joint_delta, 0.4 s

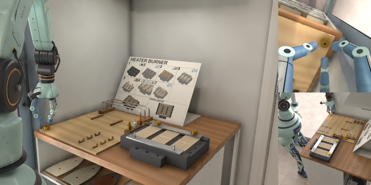R joints -41 26 118 -1 28 -41, 308 306 60, -1 8 -100, 13 99 8, 33, tips 0 -25 146, 21 12 146, -21 12 147. Torso joints 291. Base. Camera -246 -577 405, 77 59 -24, 61 -79 2

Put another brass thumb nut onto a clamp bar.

R499516503496479506499t500501500i500500500m500500500 B500500500
